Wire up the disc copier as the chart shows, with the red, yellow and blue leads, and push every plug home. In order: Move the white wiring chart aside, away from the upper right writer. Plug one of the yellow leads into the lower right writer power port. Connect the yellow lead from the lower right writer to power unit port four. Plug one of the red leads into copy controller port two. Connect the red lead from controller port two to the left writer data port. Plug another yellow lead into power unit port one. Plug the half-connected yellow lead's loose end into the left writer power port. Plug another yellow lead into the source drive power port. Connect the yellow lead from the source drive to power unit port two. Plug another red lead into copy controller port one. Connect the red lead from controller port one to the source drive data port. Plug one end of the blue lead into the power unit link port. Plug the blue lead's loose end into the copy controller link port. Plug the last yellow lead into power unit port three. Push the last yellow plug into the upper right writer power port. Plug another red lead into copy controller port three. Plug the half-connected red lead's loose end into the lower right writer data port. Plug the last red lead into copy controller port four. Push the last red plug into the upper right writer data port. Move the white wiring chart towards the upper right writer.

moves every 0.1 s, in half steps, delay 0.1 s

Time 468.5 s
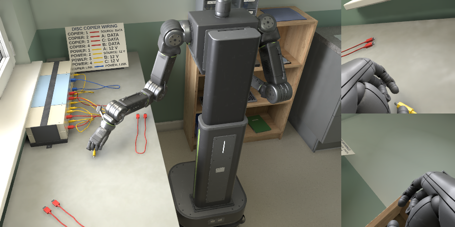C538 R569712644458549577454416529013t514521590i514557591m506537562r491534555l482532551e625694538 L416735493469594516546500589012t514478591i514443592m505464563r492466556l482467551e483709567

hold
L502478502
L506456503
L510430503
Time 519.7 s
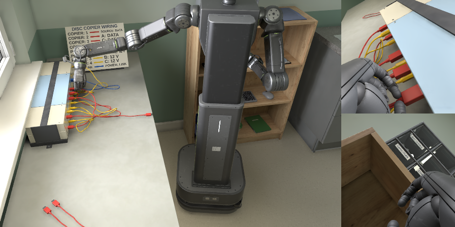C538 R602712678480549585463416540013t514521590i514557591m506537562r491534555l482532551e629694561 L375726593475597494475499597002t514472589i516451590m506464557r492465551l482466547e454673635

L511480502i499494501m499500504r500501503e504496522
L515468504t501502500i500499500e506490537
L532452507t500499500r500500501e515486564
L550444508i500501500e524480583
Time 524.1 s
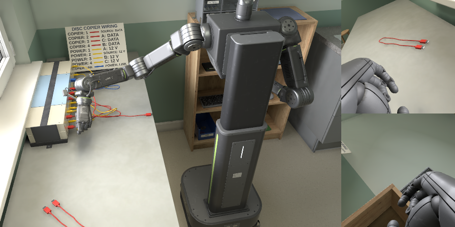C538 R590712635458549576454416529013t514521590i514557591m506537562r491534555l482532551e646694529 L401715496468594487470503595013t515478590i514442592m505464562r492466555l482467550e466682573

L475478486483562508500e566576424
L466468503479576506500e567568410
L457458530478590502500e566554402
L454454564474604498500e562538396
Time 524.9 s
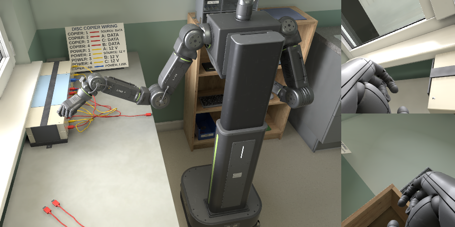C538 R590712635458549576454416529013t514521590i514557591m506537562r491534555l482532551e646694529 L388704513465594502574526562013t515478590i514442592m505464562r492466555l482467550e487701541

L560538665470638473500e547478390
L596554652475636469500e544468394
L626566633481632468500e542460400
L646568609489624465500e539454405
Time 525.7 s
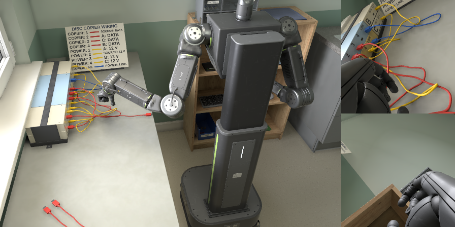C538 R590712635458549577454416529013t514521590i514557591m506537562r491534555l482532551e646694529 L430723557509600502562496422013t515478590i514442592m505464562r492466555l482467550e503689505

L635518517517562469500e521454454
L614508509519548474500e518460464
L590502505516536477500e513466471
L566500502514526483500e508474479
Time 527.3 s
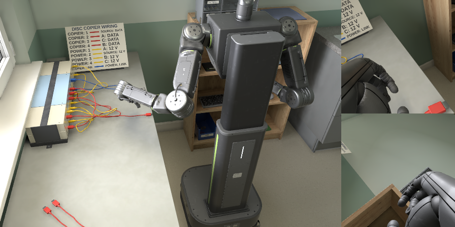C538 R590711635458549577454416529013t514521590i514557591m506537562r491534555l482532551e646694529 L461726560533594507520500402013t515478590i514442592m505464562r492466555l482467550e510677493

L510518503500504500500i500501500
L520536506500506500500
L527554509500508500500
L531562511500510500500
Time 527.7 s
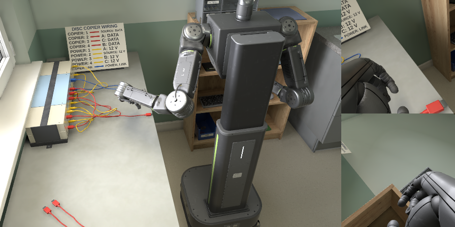C538 R590711635458549577454416529013t514521590i514557591m506537562r491534555l482532551e646694529 L463729560534594506518500402012t515478590i514443592m505464562r492466555l482467550e510678494

L527562511498510500500
L523556508498508500500
L514544505
L508532503
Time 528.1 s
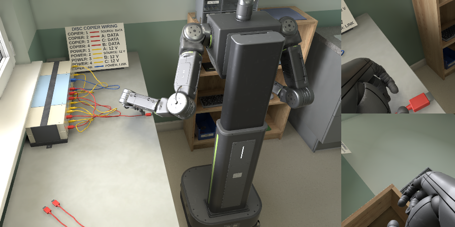C538 R590711635458549576454416529013t514521590i514557591m506537562r491534555l482532551e646694529 L468740562534594504512500401012t515478590i514443592m505464562r492466555l482467550e512682496

L502522502
L502516502t500498500i500503500
L500512500t500495500i501505500
Li501505500
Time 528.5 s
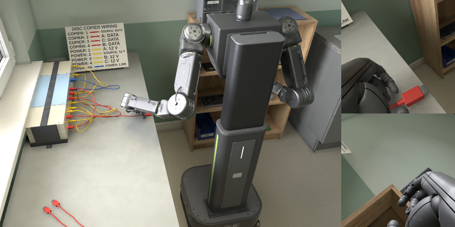C538 R590712635458549576454416529013t514521590i514557591m506537562r491534555l482532551e646694529 L468745562534594504512500401012t515478590i514444592m505464562r492466555l482467550e512684498

Li501505500
L502500502i500505500
Lt500499500i500505500
Lt500498500i500505500
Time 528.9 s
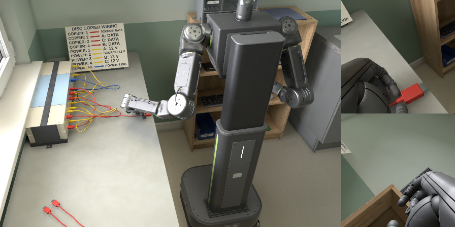C538 R590712635458549577454416529013t514521590i514557591m506537562r491534555l482532551e646694529 L468746562534594504512500401004t515473590i515450592m505464562r492466555l482467550e512684498

Lt500497500i501505500
Lt500501500i500501500
Lt500493497i501507496m500499499r500500499
Lt501486493i502513491m501500498r500500497l500500498
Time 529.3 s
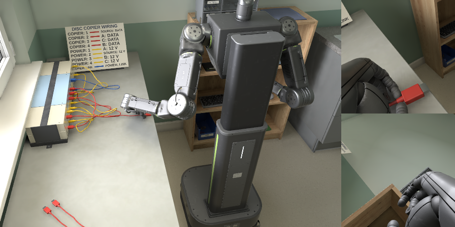C538 R590712635458549577454416529013t514521590i514557591m506537562r491534555l482532551e646694529 L468746562534594504512500401002t515473591i516453592m505464562r492466555l482467550e512684498

Lt502482490i504517488m501500497
Lt501488494i502511493m500500497
L500494502t501493497i501507497r500500498l501500498
L500486502m500500497r500500498
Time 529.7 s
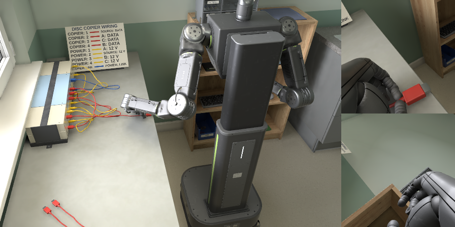C538 R590711635458549577454416529013t514521590i514557591m506537562r491534555l482532551e646694529 L468746562534594504512500401000t515470590i516456591m505464558r492466552l482467548e512684498

L502478500t501492496i501508496r500500498l500500498
L502470500m500500497r500500498l500500498
L502464502
L500464502t501491496m500500498r500499498l500500498
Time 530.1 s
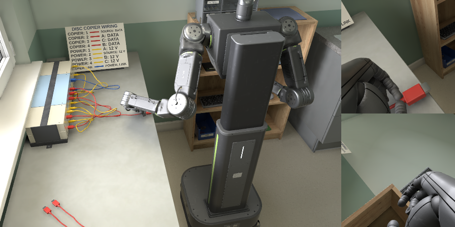C538 R590712635458549577454416529013t514521590i514557591m506537562r491534555l482532551e646694529 L468742562534594504512500401000t514470590i516457592m505464555r492467550l482467545e512683497

L500474502
hold
L502496502i502508495m500499499r499499499l500499499
hold
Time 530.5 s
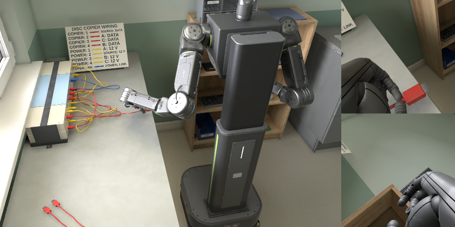C538 R590712635458549577454416529013t514521590i514557591m506537562r491534555l482532551e646694529 L468738562534594504512500401000t514470590i516456592m506463553r492465548l482467543e512681496

hold
L502486500
L502470500r500499499l500499500
L502452502
L502442502
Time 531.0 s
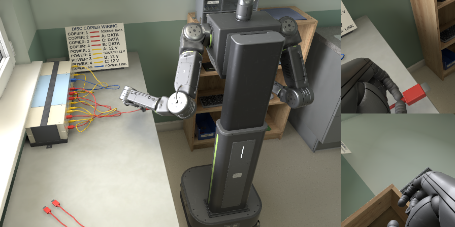C538 R590712635458549577454416529013t514521590i514557591m506537562r491534555l482532551e646694529 L468735562534594504512500401000t514470591i516456592m505463553r491464547l482465543e512680495

L500446502t501490495i502509494
L500458502t502488494i503511493
L500476500t502487493i503512492
L502490502t501491496i502509495
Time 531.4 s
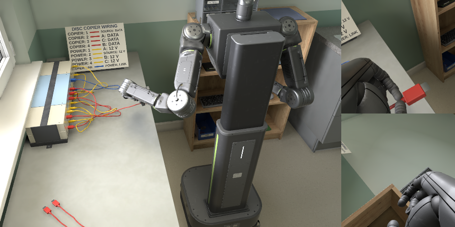C538 R590712635458549577454416529013t514521590i514557591m506537562r491534555l482532551e646694529 L468726562534594504512499401000t514470591i516456592m505463553r491464547l482465543e511676493

hold
hold
Li502509494
hold
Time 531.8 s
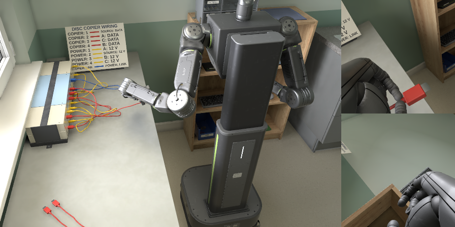C538 R590711635458549577454416529013t514521590i514557591m506537562r491534555l482532551e646694529 L468725562534594504512500401000t514470591i516457592m505463553r491464547l482465543e511676492

B507503500
B519507500
B531512500
B542516500
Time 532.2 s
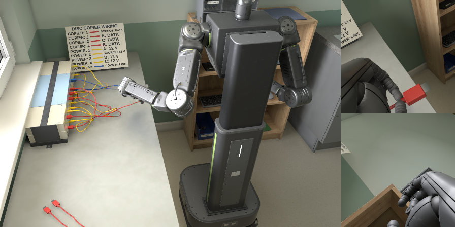C538 R587711639458549577454416528013t514521590i514557591m506537562r491534555l482532551e644694533 L466725566534594504512500401000t514470591i516457592m505463553r491464547l482465543e509676496

B551520501
B555521501
B556521500
B554521500
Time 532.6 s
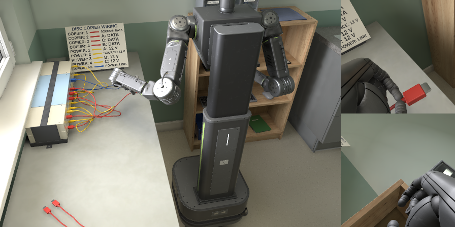C538 R574712661458549576454416529013t514521590i514557591m506537562r491534555l482532551e632694552 L453725588534594504512499401000t514470591i516457592m505463553r491464547l482465543e497676515

B549519501
B540515501
B529511500
B516507500
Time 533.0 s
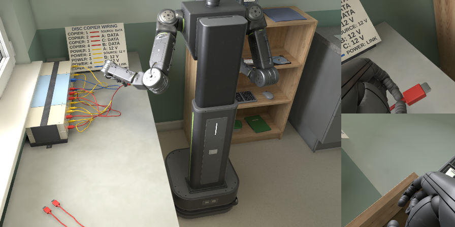C538 R562712679458549576454416529013t514521590i514557591m506537562r491534555l482532551e620694571 L441726606535594503512499401000t514470591i516457592m505463553r491464547l482465543e486676534

hold
hold
hold
hold
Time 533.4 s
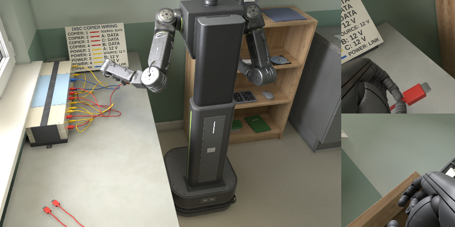C538 R561711680458549576454416528013t514521590i514557591m506537562r491534555l482532551e618694575 L441725607534594504512500401000t514470591i516457592m505463553r491464547l482465543e484676538

hold
hold
hold
hold
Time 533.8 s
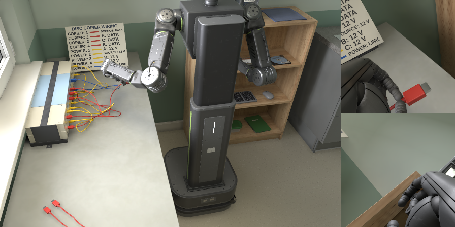C538 R561712681458549576454416529013t514521590i514557591m506537562r491534555l482532551e618694575 L440725607534594504512500401000t514470591i516457592m505463553r491464547l482465543e483676538

L498494502500492500500
L491488507500482500500
L483486512500470502500
L476488516502462502500
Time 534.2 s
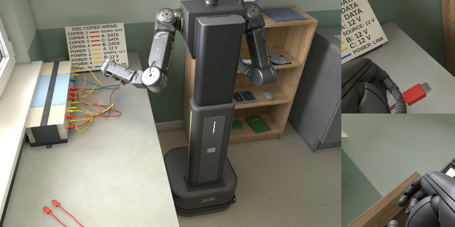C538 R561711681458549576454416528013t514521590i514557591m506537562r491534555l482532551e618694575 L439724608534594506519500402000t514470591i516457592m505463553r491464547l482465543e484676537

L472492517502458502500
L470494519502456502500
L468496519502456502500t501490495
L468498519502454502500t502489494i503511493
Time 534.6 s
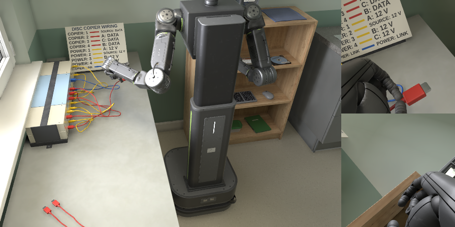C538 R561711681458549576454416528013t514521590i514557591m506537562r491534555l482532551e618694575 L434723611530594515544501410000t514470591i516457592m505463553r491464547l482465543e487678538

L468500521502456502500t502487492i503512491
L468500521502456502500t502485491i503514490
L468502519502456502500t503483490i504515488
L468502519502456502500t503482489i504516487
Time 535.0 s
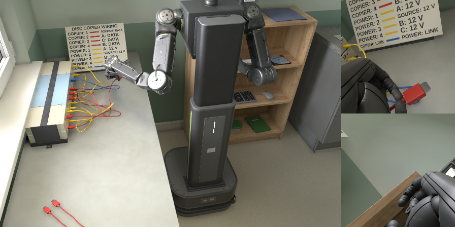C538 R561711681458549576454416528013t514521590i514557591m506537562r491534555l482532551e618694575 L427723615524594524567502426000t514470591i516457592m505463553r491464547l482465543e490682541

L470502519500456502500t503481488i504517486
L470502519500456502500
L470502519500456502500
L470504519502456504500
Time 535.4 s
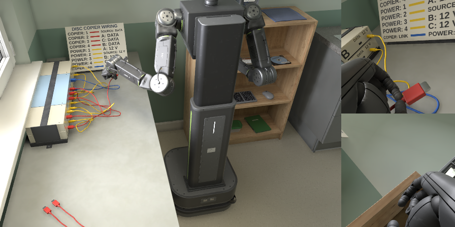C538 R561712681458549576454416528013t514521590i514557591m506537562r491534555l482532551e618694575 L421723618516594530585503448000t514469591i516456593m505463553r491464547l482465543e492689546

L470504519502456504500
L470504519502454502500e511544555
L470506519500454502500
L468506519500456502500
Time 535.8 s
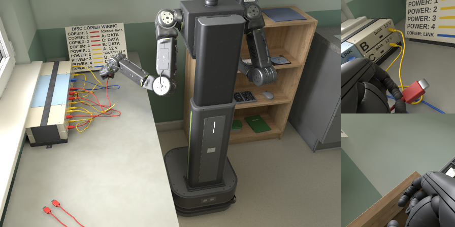C538 R561712681458549576454416529013t514521590i514557591m506537562r491534555l482532551e618694575 L415724621505594535596504474000t514469591i516456592m505463553r491464547l482465543e495697556

L468506519500456502500
L470506519500456502500
L470506519500456502500
L470508519500456502500
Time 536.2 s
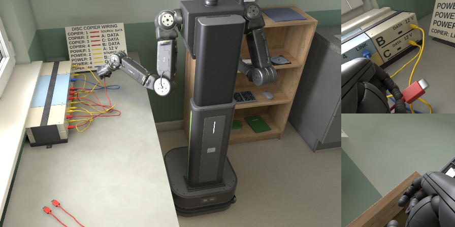C538 R561712681458549576454416529013t514521590i514557591m506537562r491534555l482532551e618694575 L408725625494594535600505502000t514469591i516456593m505463553r491464547l482465543e495704569

L470508519500456502500
L470508519500456502500
L470508517500456502500
L470508517500456502500
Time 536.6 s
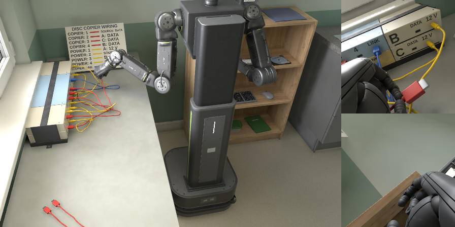C538 R561712681458549576454416529013t514521590i514557591m506537562r491534555l482532551e618694575 L402726628484593533595506530000t514468591i516456593m505463553r491464547l482465543e495710584

L470510517500456502500
L470510519500456502500
L470510519500456500500
L470508519500456500500e475496572
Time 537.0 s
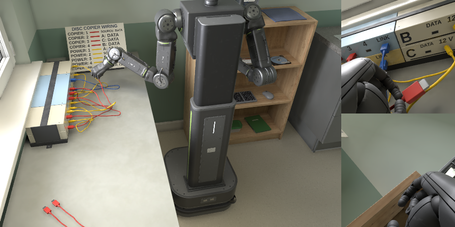C538 R561712681458549576454416529013t514521590i514557591m506537562r491534555l482532551e618694575 L396728631475593528583506555000t514468591i516456593m505463553r491464547l482465543e493712599

L470508517500456502500e474492576
L470510515500456502500e482484595
L470510515500456502500e481478605
L470512517500456502500e478470604
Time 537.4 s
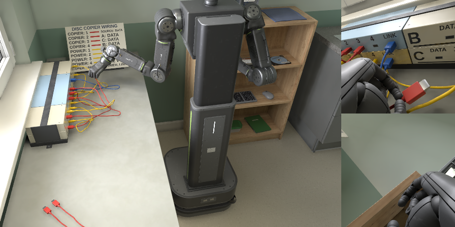C538 R561712681458549576454416529013t514521590i514557591m506537562r491534555l482532551e618694575 L390730633467592520565506576000t514468591i516456593m505463553r491464547l482465543e489710614

L470512517500456502500e472464600
L468512515500456502500e468456597
L469512513502456502500e461450593
L471514513502456502500e453444584
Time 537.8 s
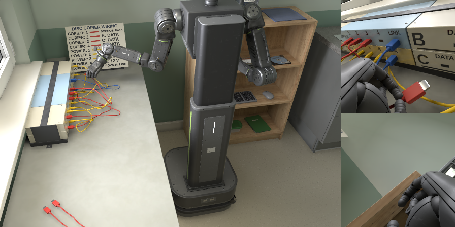C538 R561712681458549576454416529013t514521590i514557591m506537562r491534555l482532551e618694575 L384732636462592510541507591000t514468591i516456593m505463553r491464547l482465543e485704632

L471516513502456500500e445442571
L471516511500456500500e436438558
L471518509500456500500e427438545
L471518507502456502500e423438530
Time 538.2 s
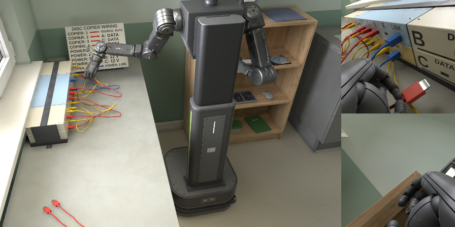C538 R561712681458549576454416529013t514521590i514557591m506537562r491534555l482532551e618694575 L378735638460592500514506599000t514468591i516456593m505463553r491464547l482465543e475694646

L478514504502464502500e430448517
L484510500502472500500e445458507
Lt503484490i504516488e468476503
L498500500t502489494i503512492m500499499
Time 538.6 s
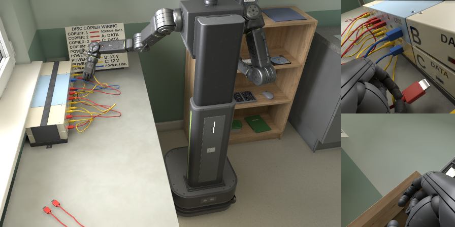C538 R561712681458549576454416529013t514521590i514557591m506537562r491534555l482532551e618694575 L373739638460591492492505600000t514469591i516456593m505463553r491464547l482465543e462684650

L502498500500498500500t502491495i502509493
hold
L502498498
Lm500500501
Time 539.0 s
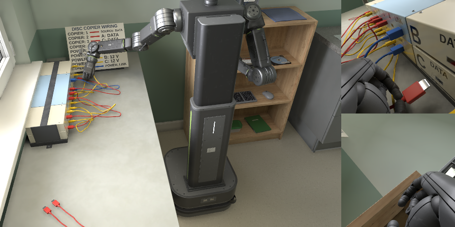C538 R561712681458549576454416529013t514521590i514557591m506537562r491534555l482532551e618694575 L373739638460591491490506599000t514469591i516456592m505462552r491464547l482465543e460683650

hold
hold
L502498496
hold
hold
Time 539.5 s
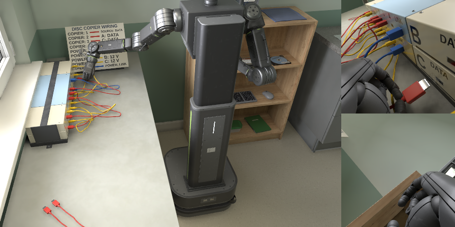C538 R561712681458549576454416529013t514521590i514557591m506537562r491534555l482532551e618694575 L373739638460591491490506599000t514469591i516456593m505462553r491464547l482465543e460683650

hold
L500498500506498497500
L498498502511494491500e481478508
L496498504517492488500
L493498505520490486500e463458508
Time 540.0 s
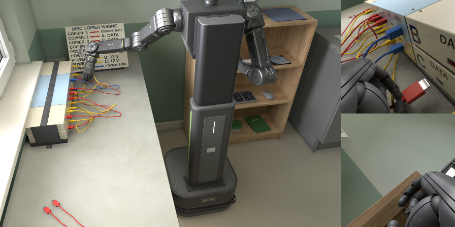C538 R561712681458549576454416529013t514521590i514557591m506537562r491534555l482532551e618694575 L373739638463592493489503599000t514469591i516456593m505462553r491464547l482465543e459681650

L494498503520490486500
L494496503516492485500t502490495i502511493
L498496502511496491500t502491495i502510493e476478500
hold
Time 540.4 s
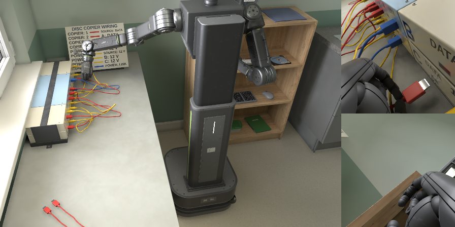C538 R561712681458549576454416529013t514521590i514557591m506537562r491534555l482532551e618694575 L372739640471596502483493598000t514469591i516456593m505462553r491464547l482465543e453675650

hold
L502498498
hold
hold
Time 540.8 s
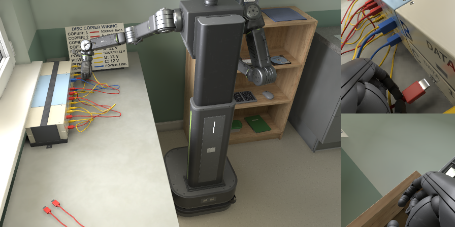C538 R561712681458549576454416529013t514521590i514557591m506537562r491534555l482532551e618694575 L372739640473596504482491598000t514469591i516456593m505462553r491464547l482465543e452673651

L498496498
L496494498
L494494497e486490499
L492496497e484486496
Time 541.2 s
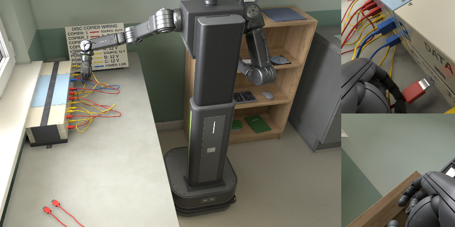C538 R561712681458549576454416529013t514521590i514557591m506537562r491534555l482532551e618694575 L371739640473596504482491598000t514469591i516456593m505462553r491464547l482465543e451673650

L492498497e484488494
L492498497
L494498497
L494496497
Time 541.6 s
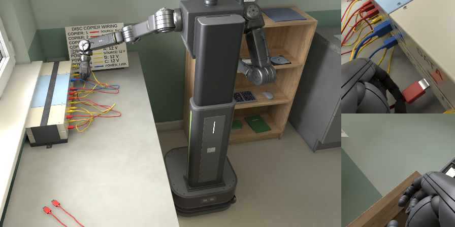C538 R561712681458549576454416529013t514521590i514557591m506537562r491534555l482532551e617694575 L369739640473596504482491598000t514469591i516456593m505462553r491464547l482465543e448671649

Lt502489494i503511492
Lt502488493i503513491
Lt502486492i503515490
Lt503484491i504516488
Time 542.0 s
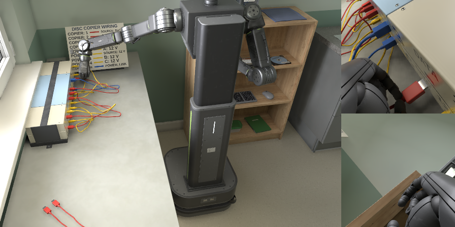C538 R561712681458549576454416529013t514521590i514557591m506537562r491534555l482532551e617694575 L369739640473596504482491598000t514468591i516456593m505462553r491464547l482465543e448671649

Lt503483489i504517486
Lt503482488i504518485
L498494496
L498490496
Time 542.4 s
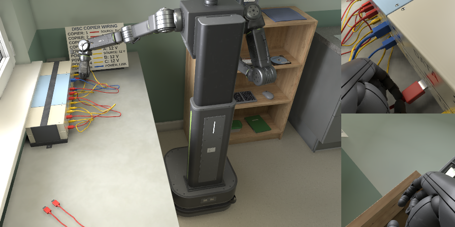C538 R561712681458549576454416529013t514521590i514557591m506537562r491534555l482532551e618694575 L369739640473596504482491598000t514468591i516456593m505462553r491464547l482465543e448671649

L496486496
L496486496
L494490495
L492494497
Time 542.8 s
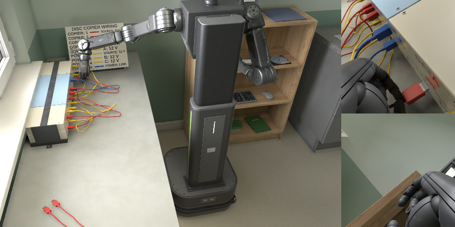C538 R561712681458549576454416529013t514521590i514557591m506537562r491534555l482532551e618694575 L369737639473596504482491598000t513468591i516456593m505462553r491464547l482465543e448670649

L488494497
L488496495
L486498495
L484498494
